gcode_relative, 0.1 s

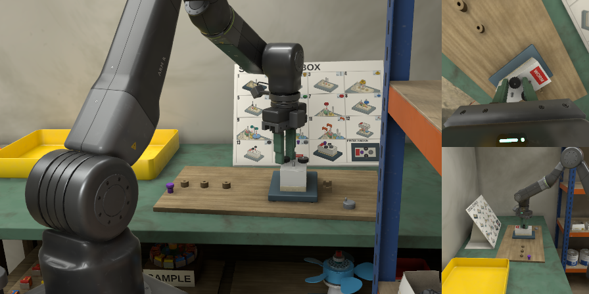R 621 15 95, 0 0 -100, 100 -8 0, 30. Base. Camera -322 -582 467, 73 61 -30, 63 -77 -4

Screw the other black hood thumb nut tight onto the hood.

G91 G1 X0.3 Y-0.2 Z-0.5 A0.0 B0.0 C11.8 S29.6
